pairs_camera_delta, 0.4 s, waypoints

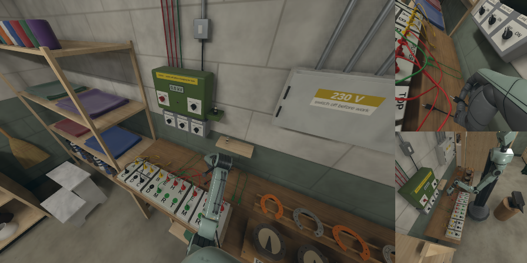R 88 244 839, 15 74 65, -36 -57 73, 0, tips 22 43 129, 26 68 132, 8 53 83, -14 49 74. Base. Head -62 38. Camera 839, 0 -79 -62

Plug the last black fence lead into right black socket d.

position x=-30 y=-74 z=-84 rotation rx=+6.8 ry=+11.2 rz=-13.7 grip=+1 thumb thumb_x=+1 thumb_y=+12 thumb_z=-6 index index_x=+1 index_y=-13 index_z=-8 middle middle_x=+0 middle_y=+0 middle_z=+0 ring ring_x=+0 ring_y=+0 ring_z=+0 | base forward=+0 left=+0 turn_left=+0.0
